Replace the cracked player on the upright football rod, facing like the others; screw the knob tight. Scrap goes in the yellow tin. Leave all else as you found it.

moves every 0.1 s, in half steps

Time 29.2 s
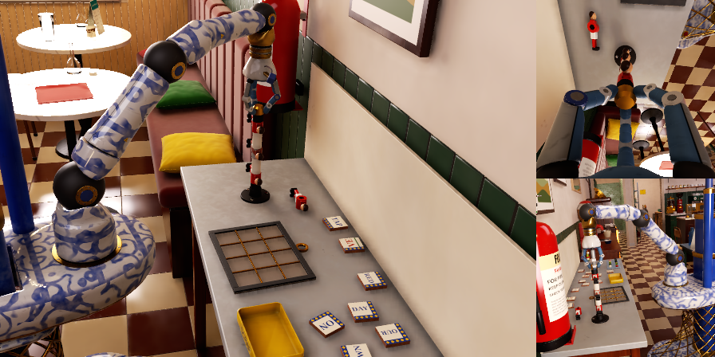C528 R503641619500600500400500506025t500480646i517511645m482510646e450593560

R501498498501392498500
R501498498500398500500i485487490
R503498499500434500500
hold
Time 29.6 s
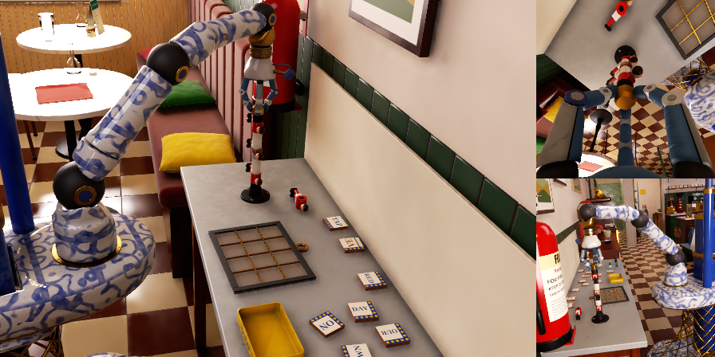C528 R503641619500600500418500443025t500480646i516511645m482510646e452594558

hold
R501498498500500500500
hold
hold
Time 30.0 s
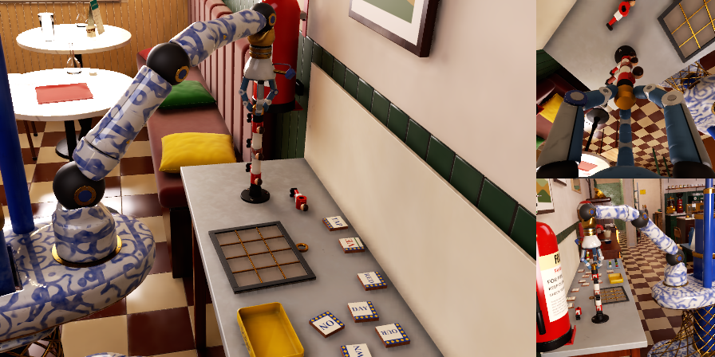C528 R503641619500600500419500442025t500480646i516511645m482510646e452594558

Rt500511495i489490493m514491492
R500498500500504500500t500504499i496496498m505497498
R500498500500514500500t500499500i501500500m499500500
R500498500500530500500t500499500i501501500m499500500
R500498500500556500500t500498500i501501500m499500500
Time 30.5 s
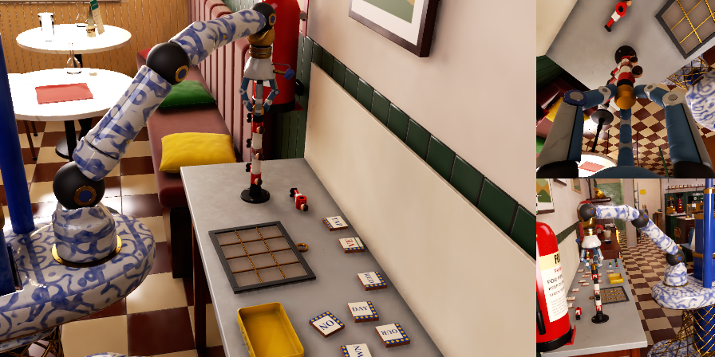C528 R503641619500600500413500450028t500478646i518512646m480512647e452594558

R500498500500578500500t500498500i502501500m498500500
R503500499500598500500t500494500i505503500m495502500
R500500500500608500500t500494500i506502501m494503500
R500500500500612500500m496503500
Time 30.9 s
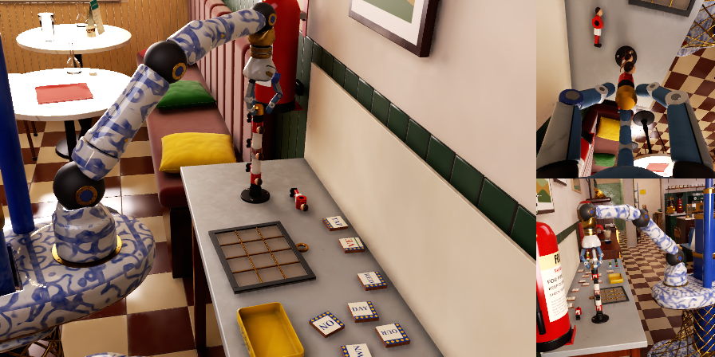C528 R503641619500600500401500514038t500473646i522514646m476513647e450593559

R499498502500612500500i504501501
R500500500499614502500
R500500500501614503500
R500500500502614501500
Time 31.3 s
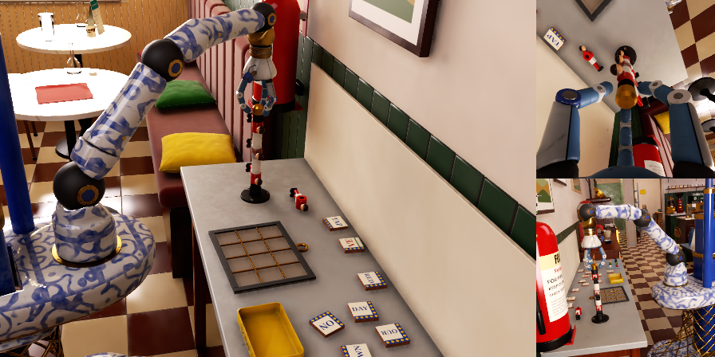C528 R503641619500600500442500581043t500471646i525515647m475515647e448593561

R500498500500612500500
R500500500499612502500
R500500500499612502500
R498500499500614500500
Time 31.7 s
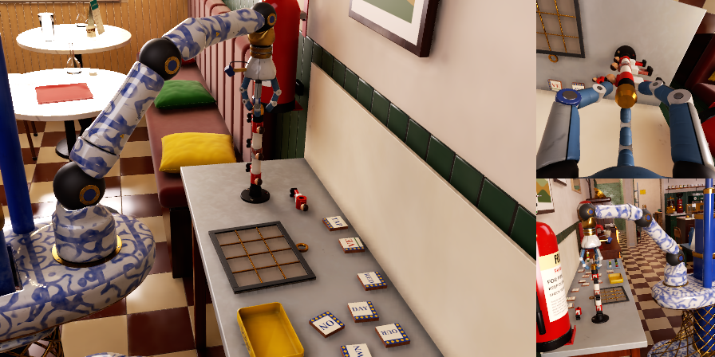C528 R503641619500600500519500598043t500471646i525515647m475515647e446593563

R498500499500614500500
R500500500500614500500
R502498501500612500500
R500498500500612500500
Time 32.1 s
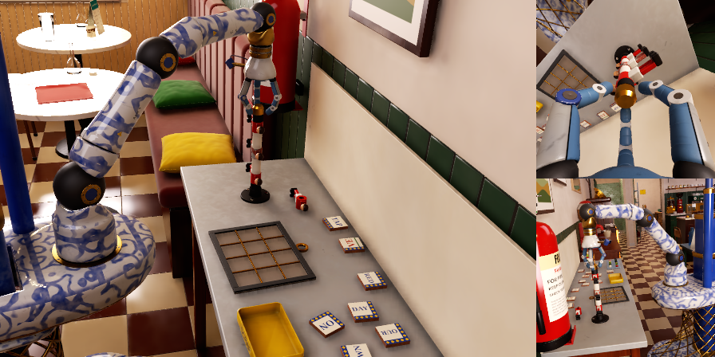C528 R503641619500600500585500553043t500471646i525515647m475515647e444593565

R498500499502612501500
R500500500500612500500e487502515
R500500500500614500500
R500500500500614500500
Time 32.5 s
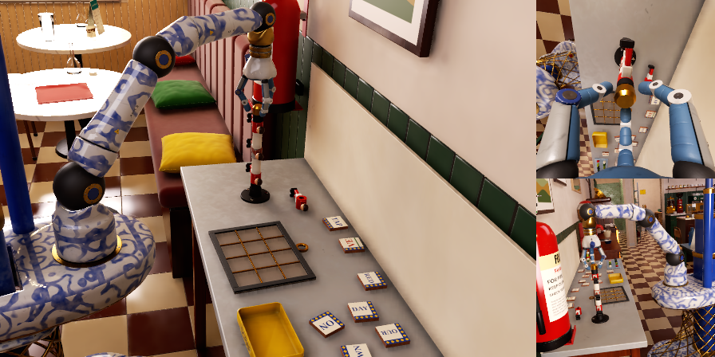C528 R503641619500600500597500475043t500471646i525515647m475515647e442593568

R501500498500612500500
R500498500500612500500
R499498502500612500500
R500498500502614501500
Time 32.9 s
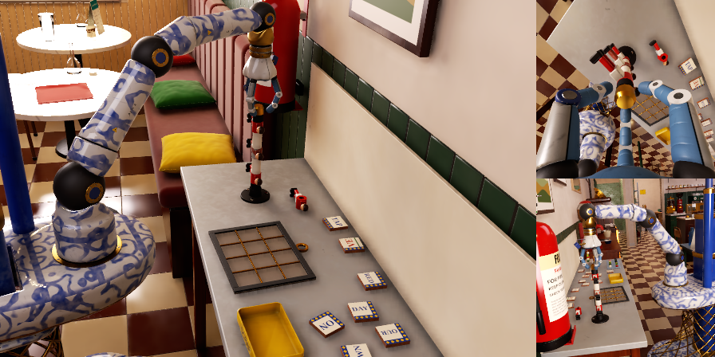C528 R503641619500600500548500413043t500471646i525515647m475515647e441593570

R500500500502606501500
R500500500500568500500
R498500499498528499500
hold
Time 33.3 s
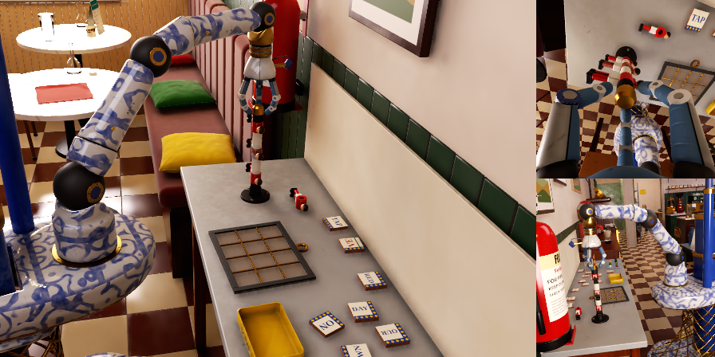C528 R503641619500600500499500400043t500471646i525515647m475515647e440594571

hold
Rt500502500i498498500m502498500
R500500500500498500500t500508500i493496500m507496500
Rt500501500i498498499m502498499
R500500500500496500500t500507498i491495497m509495497
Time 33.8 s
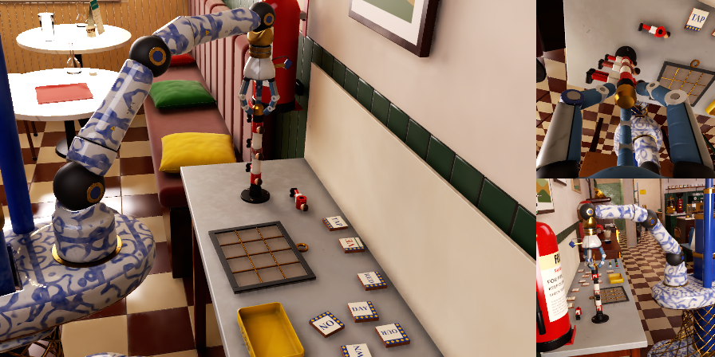C528 R503641619500600500500500400033t500476646i521512647m478512647e439594571

Rt500503500i497498500m503498500
R500498500500490500500
R500498500500470500500t500499501i500500501m499501501
R500500500500444500500t500505498i492496496m508496496
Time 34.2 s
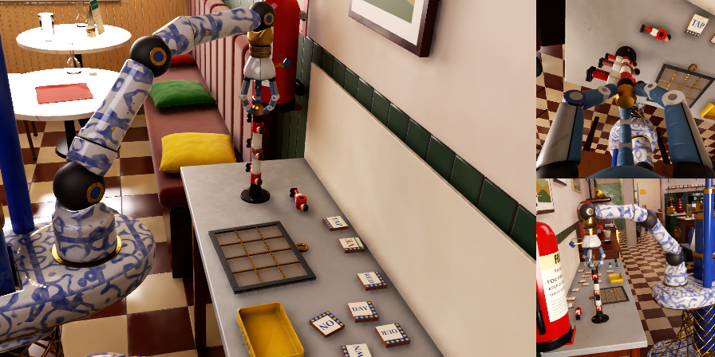C528 R503641619500600500510500401029t500477647i519511647m480511647e440594571

R501500498500418500500t500511494i484491491m516492491
R501500498500402500500t500515493i482489489m519490489
R501498498500394500500t500511495i485490492m516493492
R501498498500392500500t500512494i484489491m518493491
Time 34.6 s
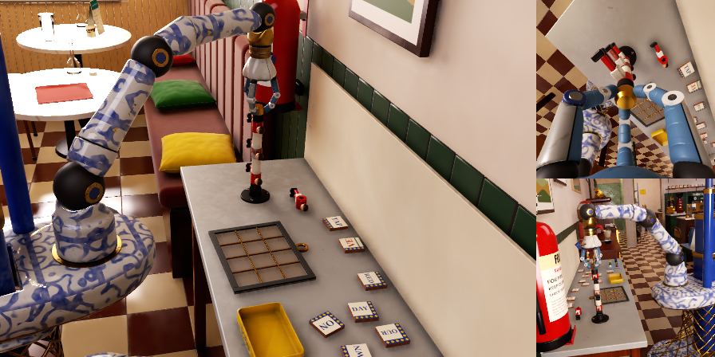C528 R503641619500600500569500428025t500479645i517510645m482508645e441593569

R500498500500392500500
R500498500500392500500
R500496500500392500500
R501496498500392500500
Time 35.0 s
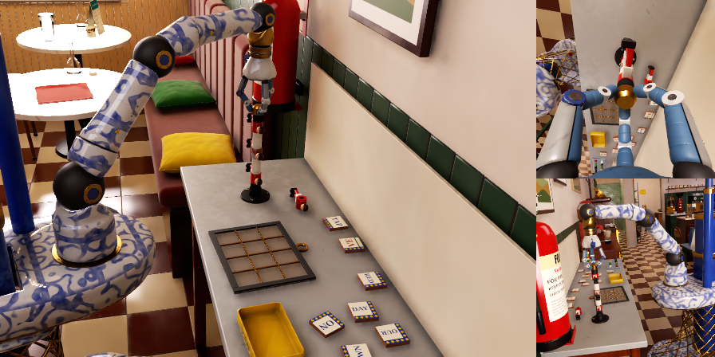C528 R503641619500600500600500497025t500479645i517510645m482509645e443593567

R501498498500392500500
R500498500500392500500
R500498500500392500500
R500498500500392500500
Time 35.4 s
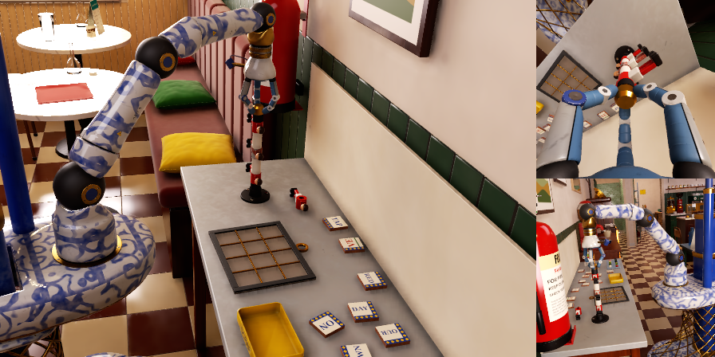C528 R503641619500600500573500568025t500479645i517510645m482508645e445593565

R501498498500392500500
R501498498500392500500m518494492
R501498498500392500500
R500498500500392500500
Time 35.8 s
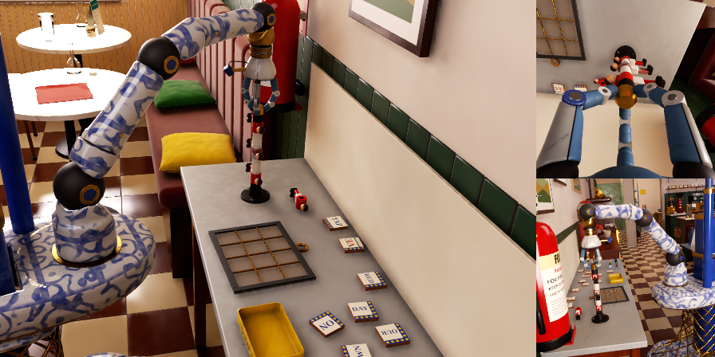C528 R503641619500600500505500600025t500479645i518510645m482509645e446593563

R500498500500392500500
R501498498500390500500
R499498497501392498500
R499498497501392498500
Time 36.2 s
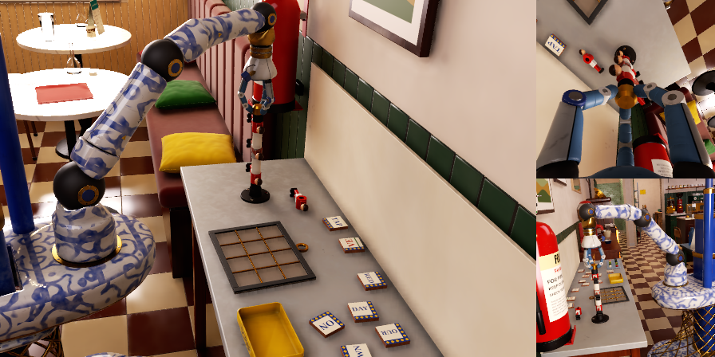C528 R503641619500600500433500574025t500480645i518510645m482509645e448593561

R501498498500392500500
R501498498500392500500t500512495i484488490m519494490
R501498498501392498500
R499498497501392498500
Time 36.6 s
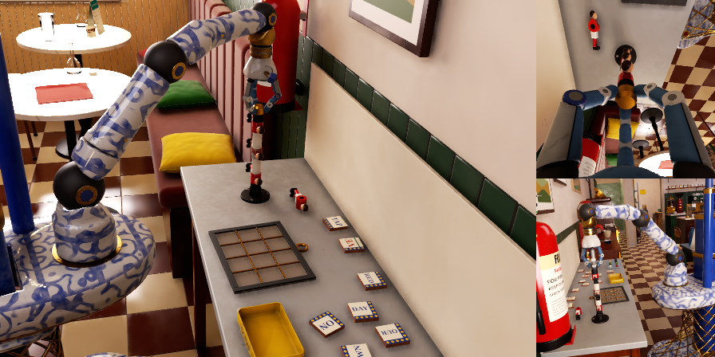C528 R503641619500600500400500506025t500480645i518510645m482510645e450593559

R499498497498392499500
R501498498498400499500
R501498498500436500500
R501498498500474500500
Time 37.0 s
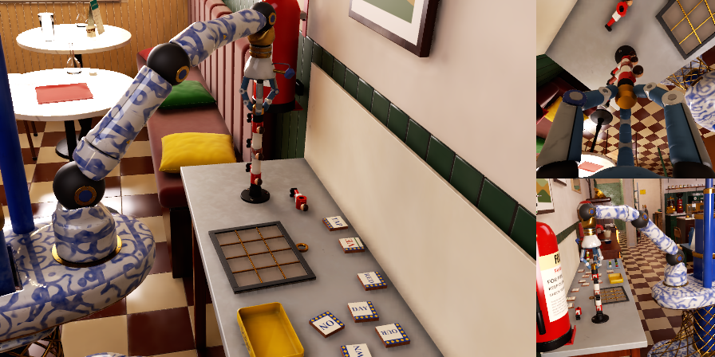C528 R503641620500600500417500444025t500479645i518510645m482510645e452594559

hold
hold
Rt500509496i487491493m514495493
R502498497501506498500t500503499i496497498m505498498
R502498497501514498500t500499500i501500500m499500500
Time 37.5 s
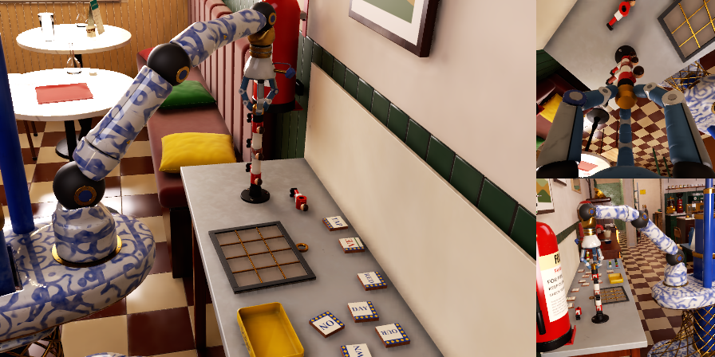C528 R503641620500600500418500442026t500479645i518510645m482510645e452594558

R499498497500528500500t500499500i501500500m499500500
R501500498499556502500t500498500i502501500m499501500
R500500500500580500500t500498500m499501500
R500500500500598500500t500495500i504503500m496502500
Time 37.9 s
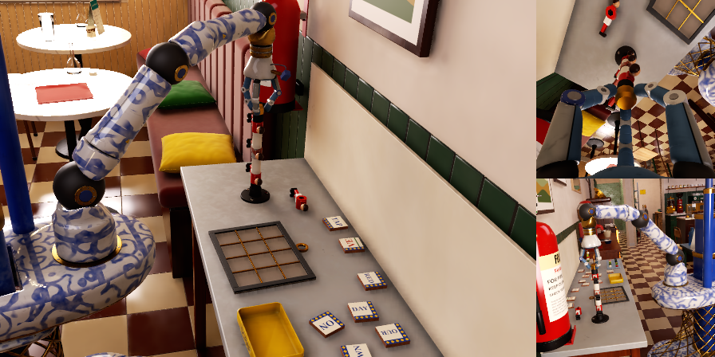C528 R503641619500600500403500475031t500477646i520511646m480512646e451594559

R498500499500608500500i505503501m495502500
R500498500500612500500t500496501m495502500
R499498502500614500500i503502501
R500498500502614501500m499501500
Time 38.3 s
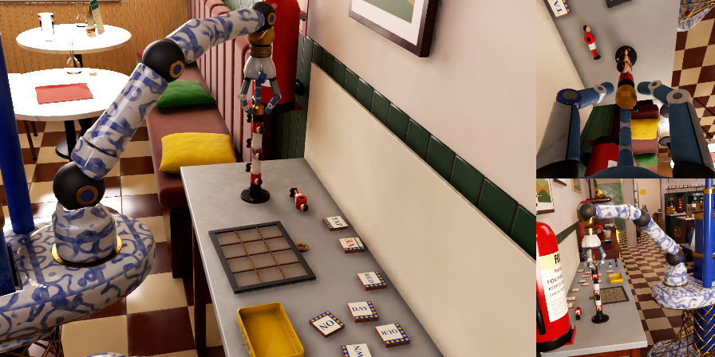C528 R503640619500600500414501552041t500472646i524514647m475514646e449593561

R500500500502612501500t500499500
R500500500499612502500
R500500500499614502500
R500500500500614500500
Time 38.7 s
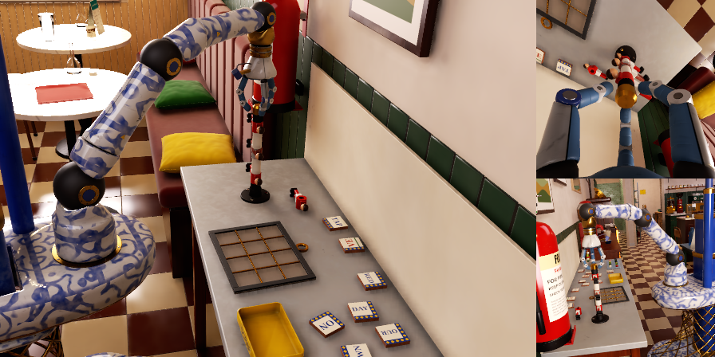C528 R503641619500600500479500598043t500471646i525514647m474515646e447593562

R498500499500612500500
R500500500500612500500
R502500501500612500500
R500498500502614501500
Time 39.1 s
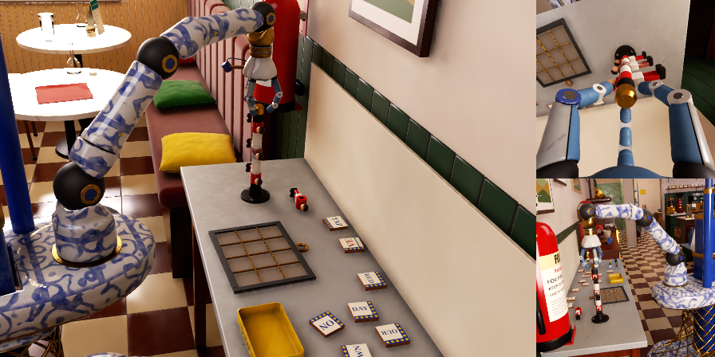C528 R503641619500600500556500583043t500471646i525514647m474515646e445593564

R500500500502614501500
R500500500500614500500
R500500500499612502500
R498498499500612500500
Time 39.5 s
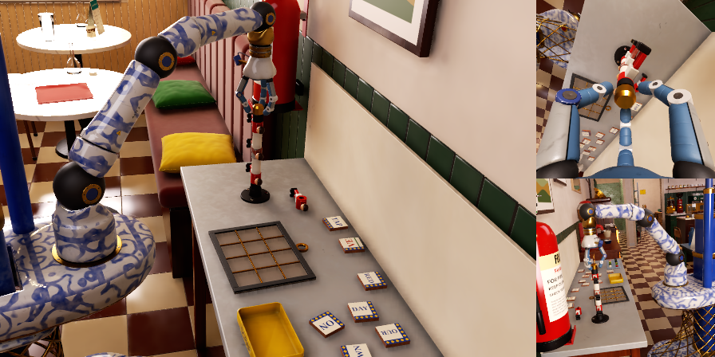C528 R503641619500600500599500515043t500471646i525514647m474515646e444593566

R501500498500614500500e485502514
R500498500500614500500
R499500502502614501500
R500500500500612500500
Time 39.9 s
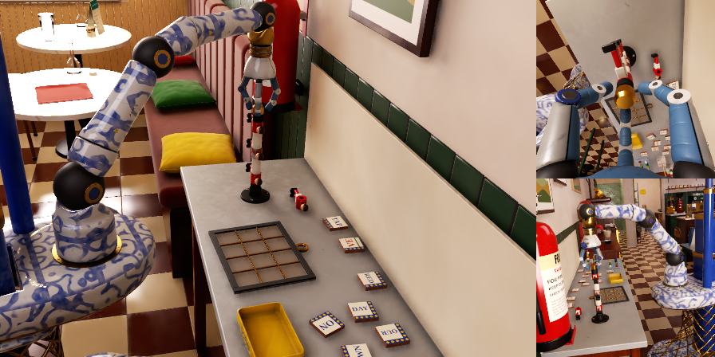C528 R503641619500600500579500438043t500471646i525514647m474515646e441593569

R498498499500612500500
R500500500500612500500
R500500500500606500500
R500500500500568500500
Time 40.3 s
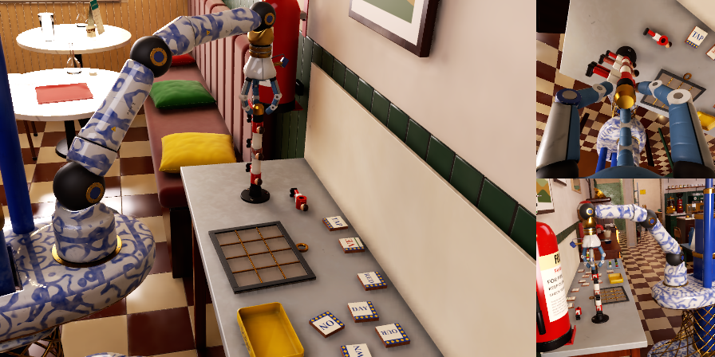C528 R503641619500600500511500401043t500471646i525514647m474515646e440594571

R500500500500526500500
hold
hold
Rt500502500i497498500m502499500
Rt500508500i495497500m506496500
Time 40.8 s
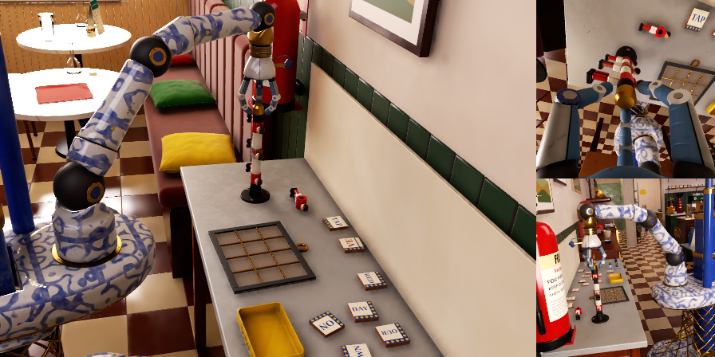C528 R503641619500600500499500400042t500471646i525514647m475515646e440594571

R500498500500498500500t500510500m509495500
Rt500504500i495497500m504498500
R500500500500496500500t500504500i495497500m504498500
R501500498500490500500t500503499i495497498m504497498
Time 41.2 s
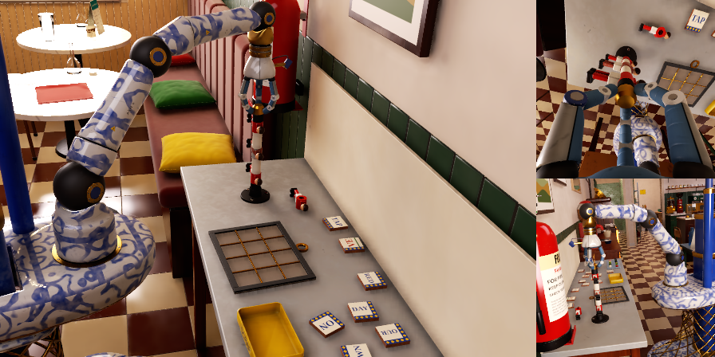C528 R503640619500600500501500400029t500478647i519511647m480512647e440594571

R501500498500468500500t500509496i489494494m512493494
R500500500500444500500t500511495i487492493m515492493
R500498500500420500500
R500498500500402500500i489492494m514494494
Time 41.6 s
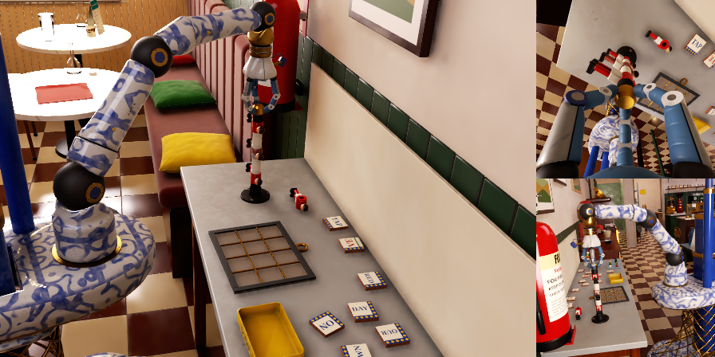C528 R503641619500600500537500407026t500480646i517511646m481510646e441594570

R501498498500394500500t500511495i488491493m515493493
R501498498501392498500t500512494i486490492m517492491
R501496498501392498500t500514493i484490490m519491490
R501496498500392500500t500515493i483489490m520491490
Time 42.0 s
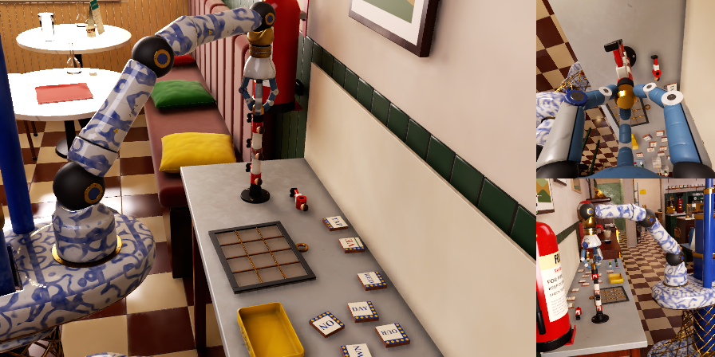C528 R503641619500600500591500459025t500480646i517510646m481510646e442593568

R500496500500392500500m519491490
R500496500500392500500
R501496498501392498500
R501496498501392498500
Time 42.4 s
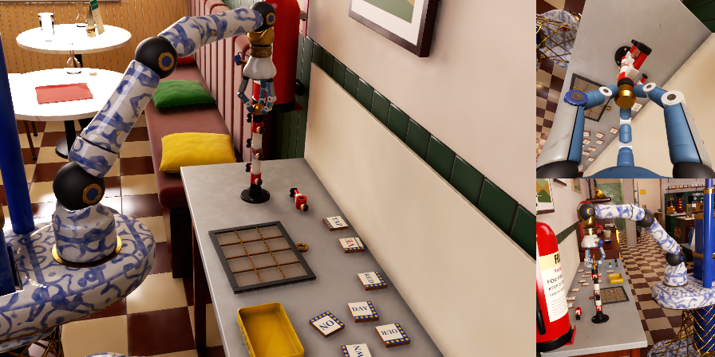C528 R503641619500600500594500535025t500480646i517510646m482510646e444593566

R501496498500392500500
R501496498500392500500
R501496498500392500500
R501494498501392498500
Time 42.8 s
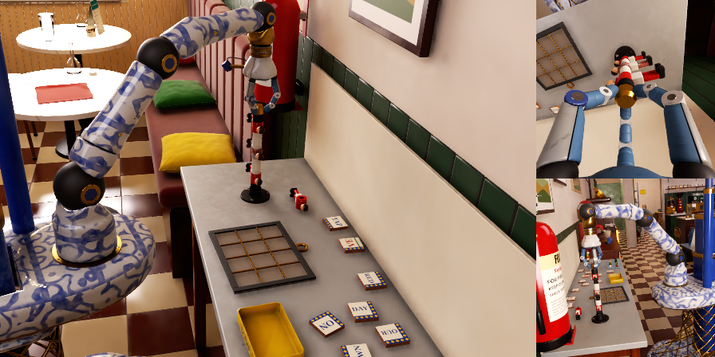C528 R503640619500600500542500591025t500480646i518510646m482511646e446593564

R500494500501392498500
R500494500501392498500
R501494498500392500500
R501494498500392500500
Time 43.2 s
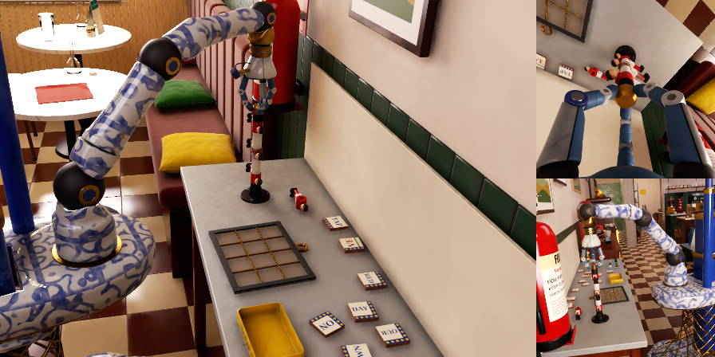C528 R503640619500600500466500594025t500480646i518510646m482511646e447593562

R501494498501392498500
R499494497501392498500
R498494499501392498500
R500494500500392500500
